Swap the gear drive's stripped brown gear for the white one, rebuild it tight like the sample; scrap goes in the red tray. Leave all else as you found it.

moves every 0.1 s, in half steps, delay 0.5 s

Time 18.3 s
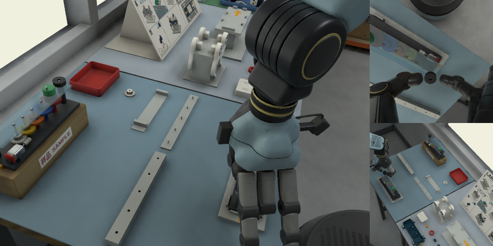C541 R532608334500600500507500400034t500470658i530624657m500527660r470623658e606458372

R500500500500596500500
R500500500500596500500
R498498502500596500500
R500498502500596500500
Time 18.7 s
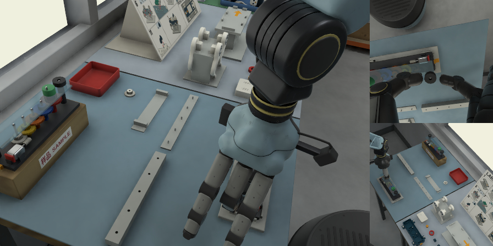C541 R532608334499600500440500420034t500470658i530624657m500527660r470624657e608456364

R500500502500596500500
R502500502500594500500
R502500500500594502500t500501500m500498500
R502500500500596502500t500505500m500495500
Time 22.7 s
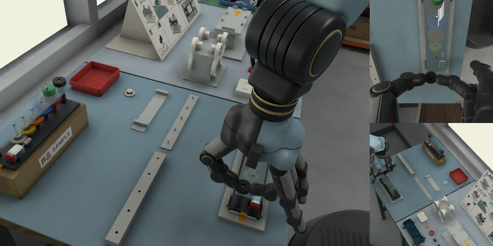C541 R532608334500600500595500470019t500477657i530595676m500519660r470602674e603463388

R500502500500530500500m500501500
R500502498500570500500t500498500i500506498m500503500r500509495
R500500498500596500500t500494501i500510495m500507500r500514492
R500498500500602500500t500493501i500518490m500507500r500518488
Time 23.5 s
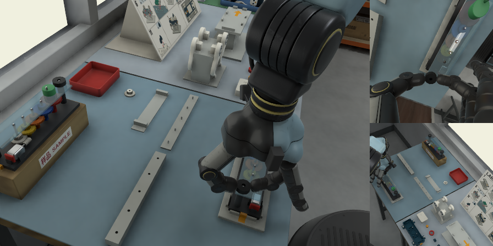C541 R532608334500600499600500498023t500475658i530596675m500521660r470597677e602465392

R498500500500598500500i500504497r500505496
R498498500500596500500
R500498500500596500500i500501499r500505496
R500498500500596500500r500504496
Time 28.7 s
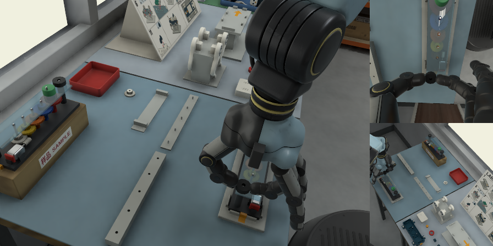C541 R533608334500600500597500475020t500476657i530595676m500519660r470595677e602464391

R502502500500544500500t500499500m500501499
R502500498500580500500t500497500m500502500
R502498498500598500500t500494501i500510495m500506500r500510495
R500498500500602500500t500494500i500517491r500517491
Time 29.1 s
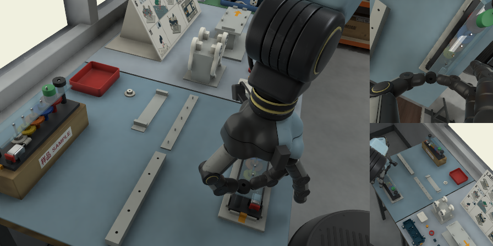C541 R532608335500600500597500522022t500475657i530595676m500520660r470595677e600469398

R498500500500602500500t500498500i500519488r500521487
R498500498500602500500i500516489m500501500r500519487
R498498498500600500500i500514490
R500498500500598500500r500508493
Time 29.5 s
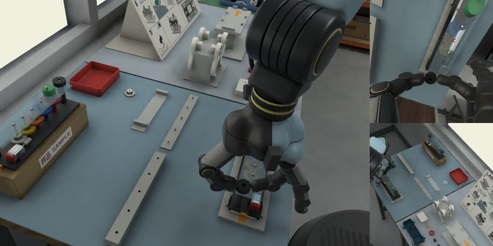C541 R533608334500600499600500493025t500474657i530595676m500522660r470595677e601466394

R500500500500596500500i500506495r500504496
R500500500500596500500
R498498500500596500500r500502498
R498498500500596500500
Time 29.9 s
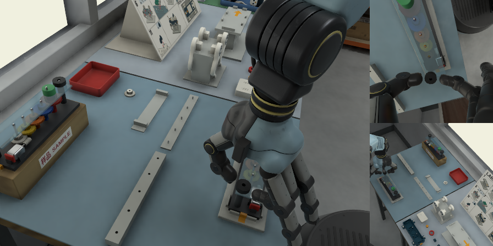C541 R532608334500600500568500426034t500470657i530614665m500527660r470616664e604461382

R498500500500596500500
R500500500500596500500
R500500500500596500500
R500498502500596500500
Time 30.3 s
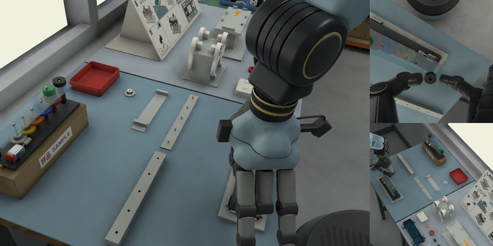C541 R532608334500600500502500400034t500470657i530624658m500527660r470623658e606458373

R500498502500596500500
R500500502500596500500
R500500500500596500500
R500500500500596500500
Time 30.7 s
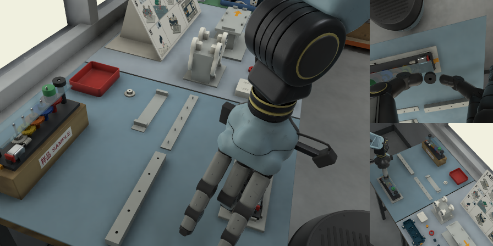C541 R532608334500600500435500424034t500470657i530624657m500527660r470624657e607456365

R500500502500596502500
R500500502500594502500
R500500500500594500500t500503500m500497500
R502500500500596500500t500506500m500494500
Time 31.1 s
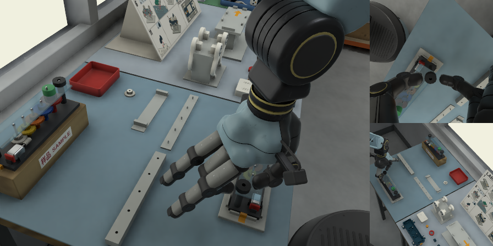C541 R532608334500600500401500485034t500470657i530624657m500527660r470624657e609455358

R502500500500590500500t500509500m500495500
R502498502500556500500t500504500m500495500
R500498502500520500500t500502500m500495500
Rt500498500m500498499
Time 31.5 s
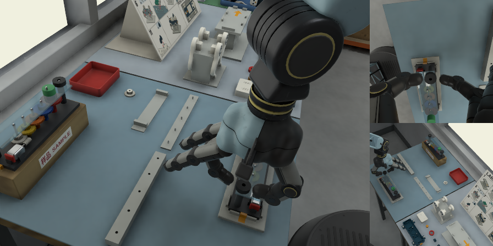C541 R532608335500600500416500553034t500470657i530624657m500527660r470624657e610454352

R500500500t500501498i500496504m500494497r500496504
R500500500500492500500t500504497i500493506m500491495r500493506
R500500500500460500500t500505497i500493506m500490495r500493506
R498500498500424500500t500507497i500492506m500489495r500492506
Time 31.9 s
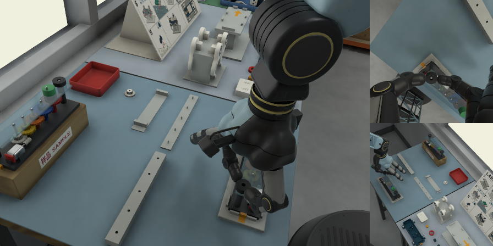C541 R532608335500600500461500592022t500477658i530624657m500522660r470624657e611454347

R498498498500406500500t500507498i500492506r500492506
R500498498500404500500i500492506m500490496r500492506e496502535
R500498498500404500500i500492505r500492505
R500500498500404500500i500492505m500489495r500492505
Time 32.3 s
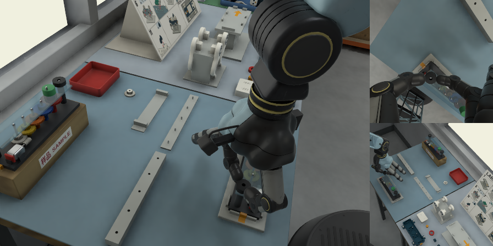C541 R532608335500600500460500592021t500476657i530622660m500520660r470622660e611454347

R500500498500404500500t500507497i500493504r500492505
R500500498500404500500i500492504r500492505
R500500498500404500500r500493504
R500500498500404500500i500494503
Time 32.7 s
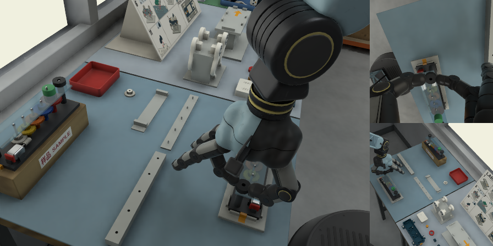C541 R532608335500600500414500551019t500477657i530612667m500519660r470612667e610455352

R500500498500404500500i500494503
R500500498500404500500
R502500498500404500500
R502500498500404500500
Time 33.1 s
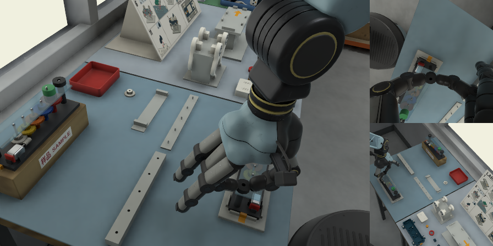C541 R532608334500600500402500482018t500477657i530603673m500519660r470603673e609455358

R502502498502404500500
R502502500502404500500
R502500500500404500500e491512545
R502500500500404500500
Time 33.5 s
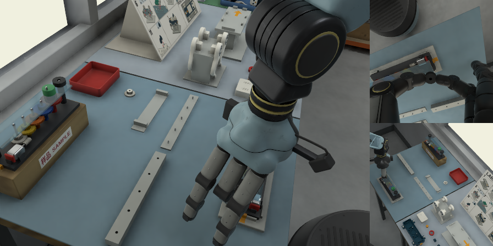C541 R532608334500600500437500422018t500477657i530596676m500518660r470598675e608456365

R502502500500402500500
R502502500500402500500
R502502500500400498500
R502502500500400498500
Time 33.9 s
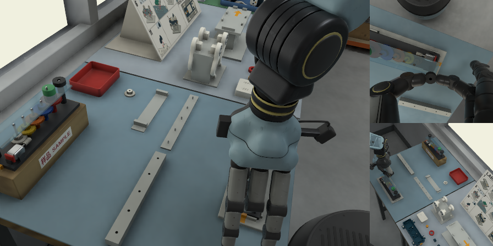C541 R532608334500600500504500400018t500477657i530595677m500518660r470598675e606457372

R500502500500400500500
R500500502500400500500
R500502502500406500500t500505498m500492496r500499500
R500502500500438500500t500502499m500497499
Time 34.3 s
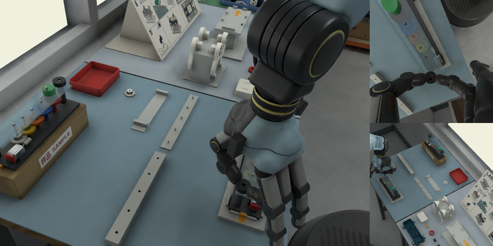C541 R532607334499600500569500428018t500477657i530595677m500518660r470598675e604460382

R500500500500474500500t500499500m500500501r500501500
Rm500501500r500501500
R502502500500508500500t500499500
R500502500500544500500t500499500m500501499
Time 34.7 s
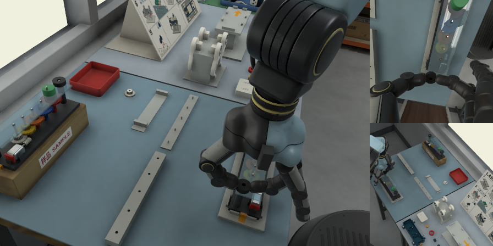C541 R532607334500600500600500494018t500477657i530595677m500519660r470598675e602465393

R500502500500580500500t500497500m500503500
R500500498500598500500t500493501i500510495m500507500r500508495
R502500498500602500500t500492501i500517491m500507500r500514491
R500498498500602500500t500495501i500523486m500504500r500520487
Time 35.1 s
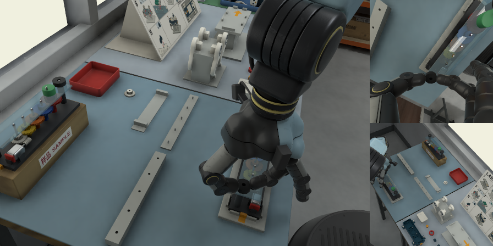C541 R532607334500600500597500523021t500476657i530595677m500520661r470599675e600468398

R500500500500600500500t500499500i500519487r500516489
R498500500500600500500t500502500i500510492r500512491
R500498500500598500500i500506494r500506495
R498498498500596500500i500505496r500504496
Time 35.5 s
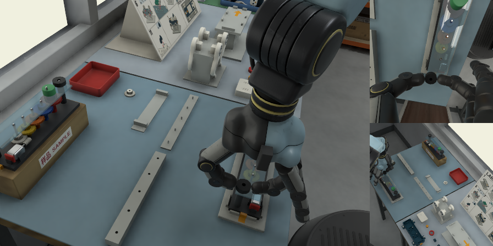C541 R532608334500600500597500474027t500473657i530596676m500523660r470600674e602464390

R498500500500596500500i500503497
R498500500500596500500i500503497
R500500500500596500500i500505496
R500498500500596502500r500501499
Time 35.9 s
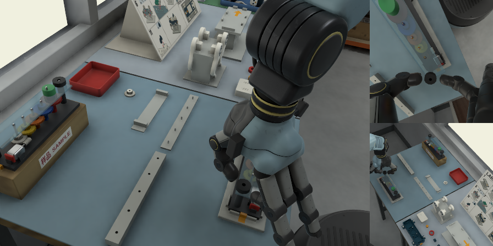C541 R532608334500600500553500415035t500469658i530620661m500527660r470620661e605460379

R500500500500596502500
R500500502500596500500i500505496
R498500502498596500500
R498500502500596500500i500502498
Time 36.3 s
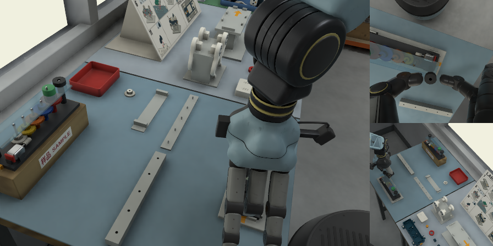C541 R532608334500600500484500401034t500471658i530618662m500527660r470624658e606457370

R500500500500596500500
R500500500500596500500
R500500502500596500500
R500500502500596500500
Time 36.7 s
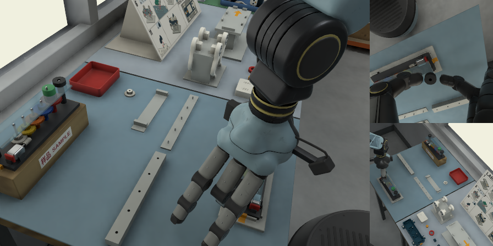C541 R532608334500600500423500436034t500471658i530623659m500527660r470625657e608456362

R502500500500596500500
R502500500500596500500t500503500m500497500
R502500500500596500500t500506500m500494500
R500500502500588502500t500509500m500491500
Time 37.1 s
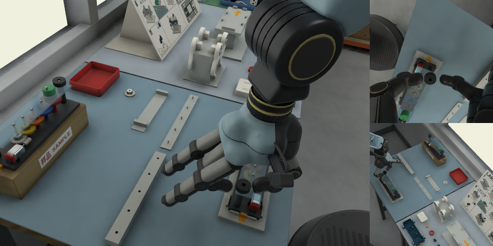C541 R532608334500600500400500503034t500471658i530625657m500527660r470625657e609455356

R500498502500556502500t500504500m500495500
R500498500500520500500t500497500m500499500
Rt500499498i500498502m500496497r500498502
Rt500503497i500493506m500492495r500494505
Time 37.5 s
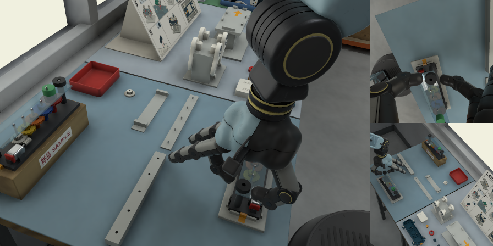C541 R532608335501600500427500568033t500471658i530625657m500527660r470625657e610455350

R500500500500492500500t500505497m500490495r500493506
R500500500500460500500t500502499i500493506m500495498r500492506
R500498498500424500500t500503499i500492506m500494498r500492506e497500528
R500498498500406500500t500504499i500492506r500492506
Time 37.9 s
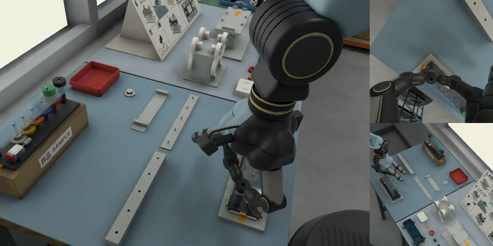C541 R532608335500600500462500592023t500475659i530625657m500522661r470625657e611455346

R500500500500402500500i500492506m500492497r500492505
R500500498500402500500t500505498i500492505m500491496r500492505
R500500498500404500500t500506498m500490496r500492505
R500500498500404500500i500497502m500490495r500492505
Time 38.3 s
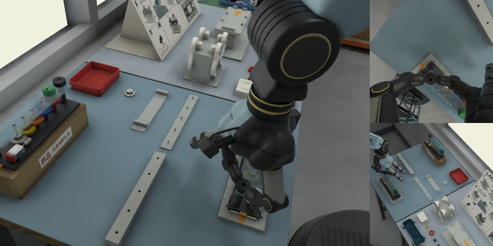C541 R532608335500600500451500587021t500476657i530619662m500519659r470618662e610455347

R500500498500404500500t500507497i500496502m500489495r500492505
R500500498500404500500r500492504
R500500498500404500500i500497501
R502500498500404500500i500497502
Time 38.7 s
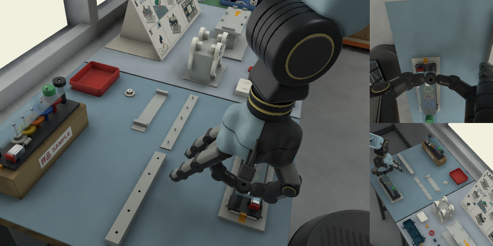C541 R532608335500600500406500534020t500476657i530609669m500519659r470608669e609455354

R502500500500404500500i500496502r500498501
R502500500500404500500
R502500500500404500500
R502500500500402500500
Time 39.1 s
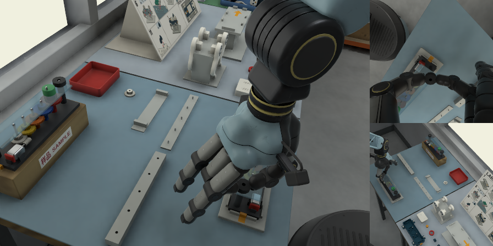C541 R532608334500600500407500464019t500476657i530603673m500519659r470599675e608455360

R502500500502402500500i500498500e490510543
R500500500500404500500
R500500500500404500500i500497501
R502500500500404500500
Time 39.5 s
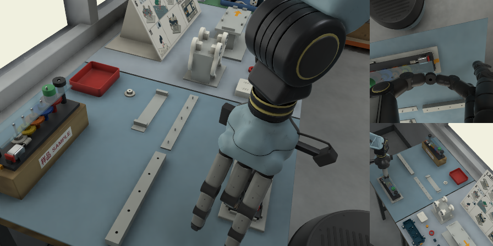C541 R532608334500600500453500412019t500476657i530599675m500519659r470595676e607456367

R502500500500404500500
R500500502500404500500
R500500502500402500500
R502502500500400500500
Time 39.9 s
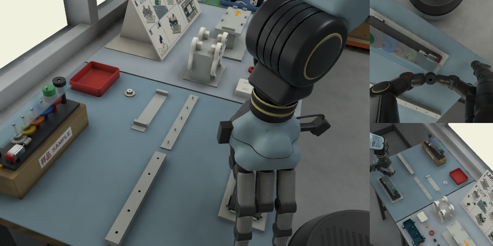C541 R532608334500600500523500403019t500476657i530596676m500518659r470595676e605459375

R500502502500400500500
R500500502500404500500
R500500502500436500500
hold
